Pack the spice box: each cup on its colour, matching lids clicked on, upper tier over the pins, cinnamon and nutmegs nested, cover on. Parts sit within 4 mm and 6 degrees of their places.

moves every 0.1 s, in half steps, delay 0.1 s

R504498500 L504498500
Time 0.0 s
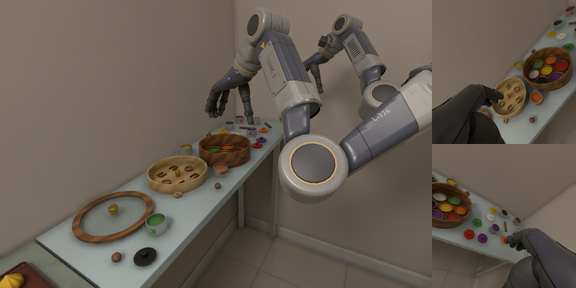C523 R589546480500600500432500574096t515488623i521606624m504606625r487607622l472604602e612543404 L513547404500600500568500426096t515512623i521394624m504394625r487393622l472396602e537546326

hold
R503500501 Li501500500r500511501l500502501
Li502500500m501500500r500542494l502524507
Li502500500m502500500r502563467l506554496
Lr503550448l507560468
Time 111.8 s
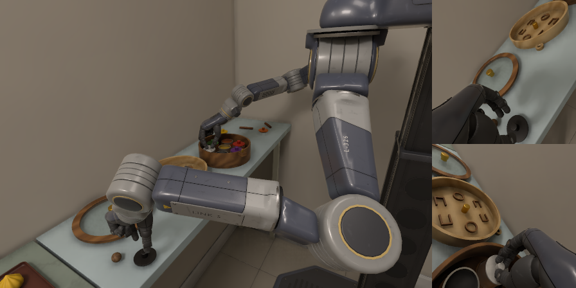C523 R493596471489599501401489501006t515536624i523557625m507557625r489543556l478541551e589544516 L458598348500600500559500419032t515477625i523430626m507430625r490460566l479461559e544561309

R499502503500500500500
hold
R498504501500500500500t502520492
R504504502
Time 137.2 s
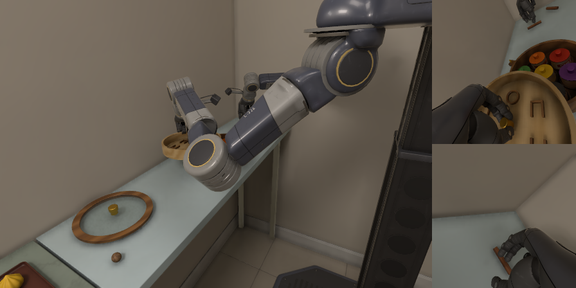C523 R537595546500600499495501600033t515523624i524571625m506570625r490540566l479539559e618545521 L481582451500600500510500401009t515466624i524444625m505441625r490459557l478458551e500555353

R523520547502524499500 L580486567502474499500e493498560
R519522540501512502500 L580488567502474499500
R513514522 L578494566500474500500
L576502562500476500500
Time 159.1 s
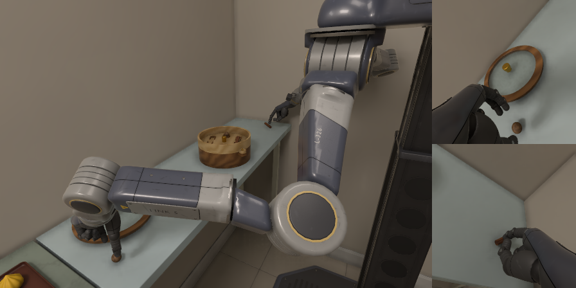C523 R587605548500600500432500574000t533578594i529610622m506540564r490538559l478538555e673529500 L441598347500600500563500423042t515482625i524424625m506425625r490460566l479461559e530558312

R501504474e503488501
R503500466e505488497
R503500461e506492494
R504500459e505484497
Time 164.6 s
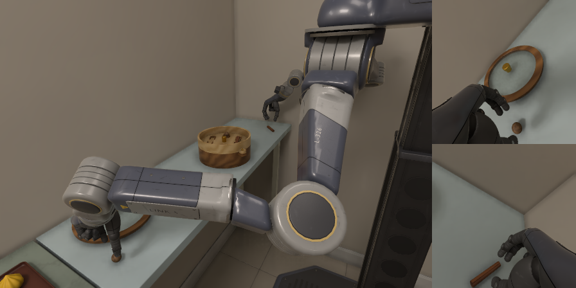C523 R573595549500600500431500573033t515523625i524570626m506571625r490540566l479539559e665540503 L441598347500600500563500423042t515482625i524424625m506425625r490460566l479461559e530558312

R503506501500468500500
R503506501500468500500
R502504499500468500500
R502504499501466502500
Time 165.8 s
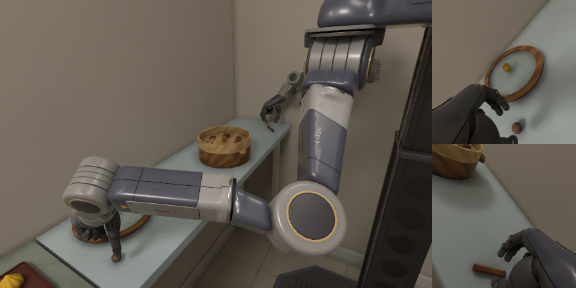C523 R573599549499600500400499508033t515523625i524570626m506571625r490540566l479539559e663537507 L441598347500600500563500423042t515482625i524424625m506425625r490460566l479461559e530558312

R501504497500480500500
hold
R502500499
hold
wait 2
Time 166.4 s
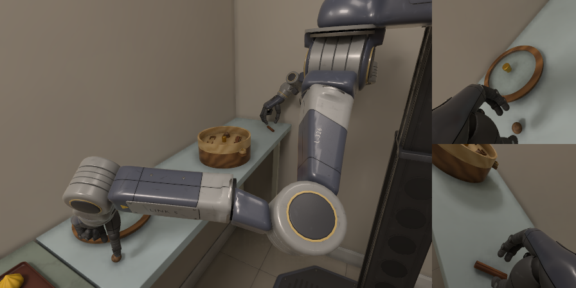C523 R573600548499600500400499496033t515523625i524570626m506571625r490540566l479539559e660539508 L441598347500600500563500423042t515482625i524424625m506425625r490460566l479461559e530558312

R503514501502500499500t500505500i500495500m500495500
R503528501e494508501
R502534499t500505500i500494500m500495500e491512501
R502534499t500505500i500494500m500495500e491514501
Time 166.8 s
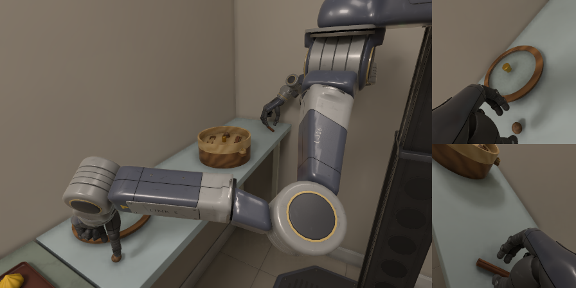C523 R573604549500600501400500496024t515527625i524566626m506566625r490540566l479539559e660540508 L441598347500600500563500423042t515482625i524424625m506425625r490460566l479461559e530558312

R502524499500500500500t500505500i500494500m500495500e493512500
R502510499t500505500i500494500m500495500
R502502499t500505500i500494500m500495500
Rt500506500i500494500m500495500
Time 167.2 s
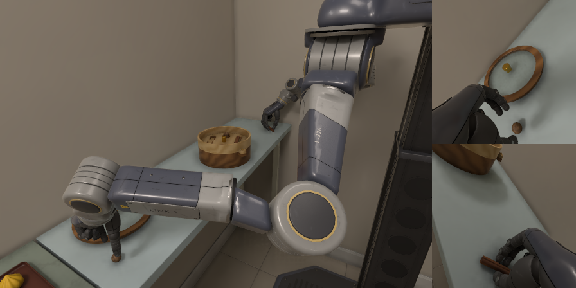C523 R573608549500600501400500496013t515531625i524559626m506560625r490540566l479539559e659542507 L441598347500600500563500423042t515482625i524424625m506425625r490460566l479461559e530558312

Rt500506500i500494500m500495500
Rt500505499i499498499m500499499
Rt501509497i499496498m500498498r500500499l500500499
Rt501514495i498495497m500496497r500500497l500500497
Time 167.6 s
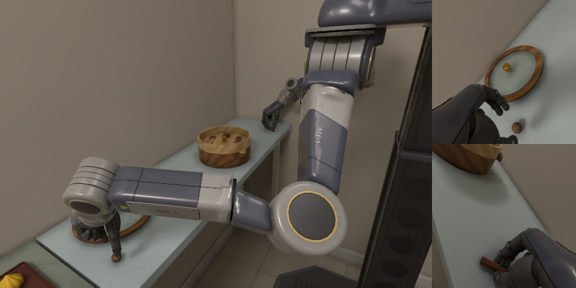C523 R573608549500600501400500496010t515532626i524556626m506558626r490540566l479539559e659542507 L441598347500600500563500423042t515482625i524424625m506425625r490460566l479461559e530558312

Rt501514495m500495498
Rt501514496i498493498m500494498r500500497l501500497
Rr500500497l501501498
Rl501501498
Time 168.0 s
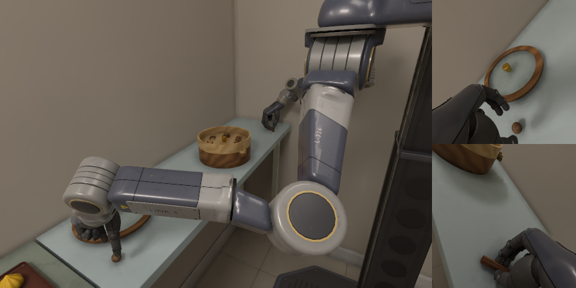C523 R573608549500600501400500496008t515534625i523556626m507558625r490540562l479539556e659542507 L441598347500600500563500423042t515482625i524424625m506425625r490460566l479461559e530558312

Rr500500497l500500498
R501498497
R496478493r500501497l500500498
R487454486
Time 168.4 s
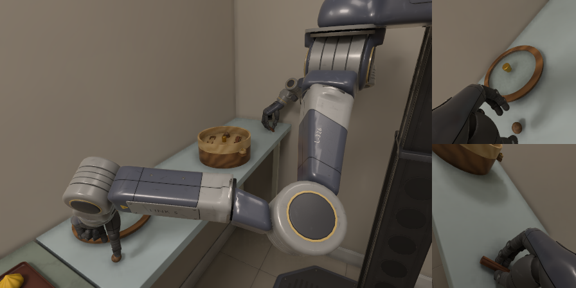C523 R573608548500600500400500496008t515534625i523556626m507557625r490540559l479540554e659542507 L441598347500600500563500423042t515482625i524424625m506425625r490460566l479461559e530558312

R468436470500502500500
R451432452500504500500i499493497r500501498l500501499e498460520
R437440440499506503500e489460525
R428450433499508503500e479466528
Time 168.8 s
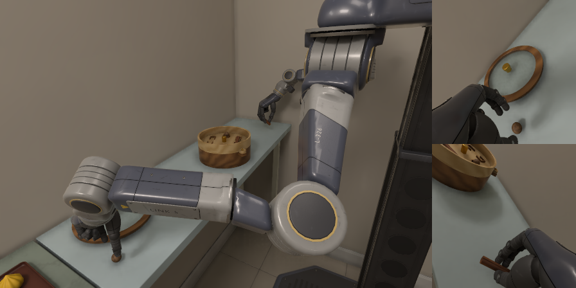C523 R566596543500600501400500497008t515534625i523556626m507557625r490541557l479540552e659535510 L441598347500600500563500423042t515482625i524424625m506425625r490460566l479461559e530558312

R427460431499508503500r499501499l500501499e467472531
R426464429499508503500e459474533
R424470429499508503500e447480536
R424474429499508503500e440486535
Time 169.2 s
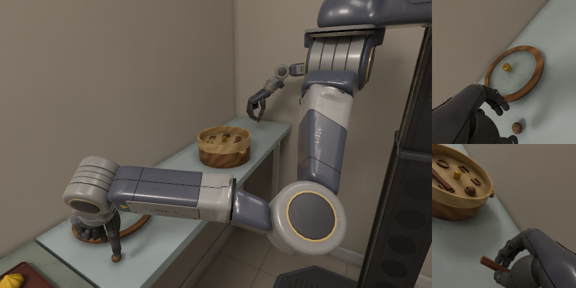C523 R548586526499600501400499504008t515534625i524555626m507558625r490542556l478542551e653529517 L441598347500600500563500423042t515482625i524424625m506425625r490460566l479461559e530558312

R424476429500510504500e429494532
R423478427500510504500e418500530
R423480427499508503500
R423482427499508503500
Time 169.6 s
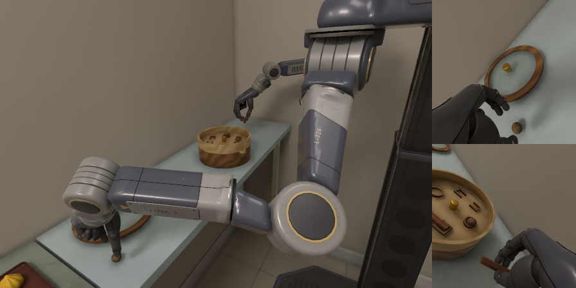C523 R530581510496600501401496510008t515534625i524556626m507558625r490543556l478542551e637527524 L441598347500600500563500423042t515482625i524424625m506425625r490460566l479461559e530558312

R423484427499510503500
R423488427499510503500e389508504
R423494427499508503500e389508496
R425502428500508504500e391514485
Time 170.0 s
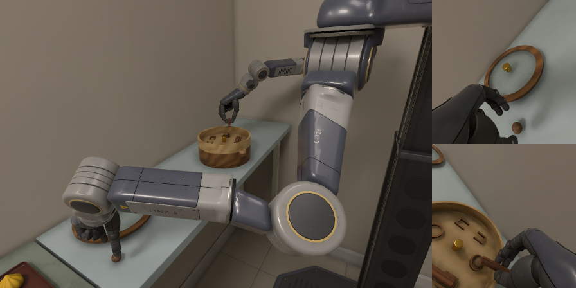C523 R515579497495600501401495516008t515534625i524556626m507558625r490543556l478542551e614529526 L441598347500600500563500423042t515482625i524424625m506425625r490460566l479461559e530558312

R426514429499508503500e395520475
R432528435499506503500e405522468
R455540455
R478542478t503514496r500501500
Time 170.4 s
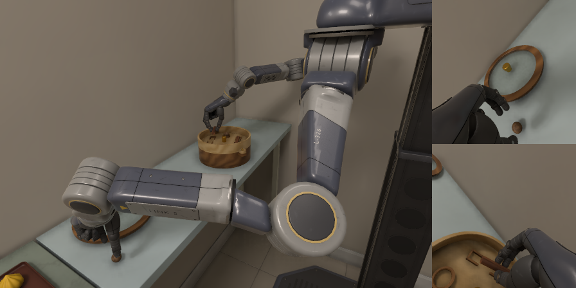C523 R497583480494600501402494521008t515534625i524556626m507558625r490543556l478542551e592533522 L441599347500600500563500423042t515482625i524424625m506425625r490460566l479461559e530558312

R494528494
hold
hold
hold
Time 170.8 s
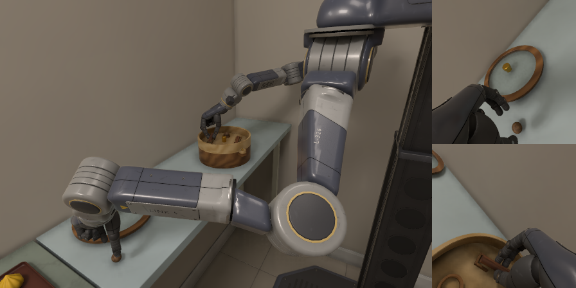C523 R495588478493600501403493521008t516534625i524556626m507557625r490543556l478542551e588536519 L441598347500600500563500423042t515482625i524424625m506425625r490460566l479461559e530558312

hold
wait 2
R504498502
hold
hold
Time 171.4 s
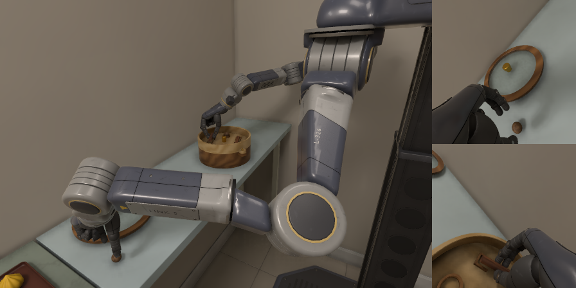C523 R495588479493600501403493521008t516534625i524556626m507557625r490543556l478542551e588536519 L441598347500600500563500423042t515482625i524424625m506425625r490460566l479461559e530558312

hold
R501500502500510500500
R498502501500520500500
R500504500
R502506499
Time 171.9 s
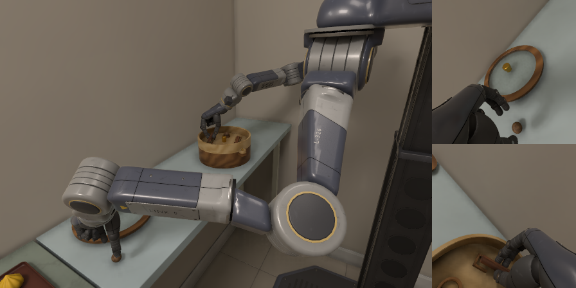C523 R495588479494600502404493528008t516534625i524556626m507557625r490543556l478542551e587537518 L441598347500600500563500423042t515482625i524424625m506425625r490460566l479461559e530558312

R503508501500502500500t501513496i499493498m499494497
R503510501
R504508500
R504506500
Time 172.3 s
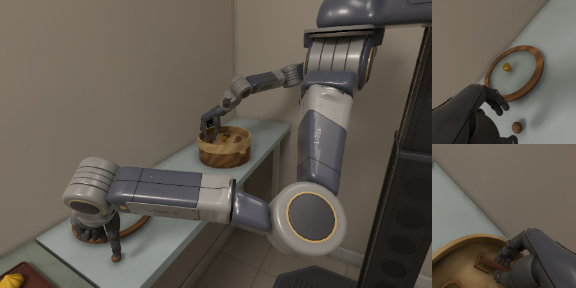C523 R494590479494600502405493531008t516534625i524556626m506557625r490543556l478542551e587539517 L441598347500600500563500423042t515482625i524424625m506425625r490460566l479461559e530558312

R503502501
hold
hold
R503498501t501510497i499495498m500496498 L504512502t500494499i500504500m500504500
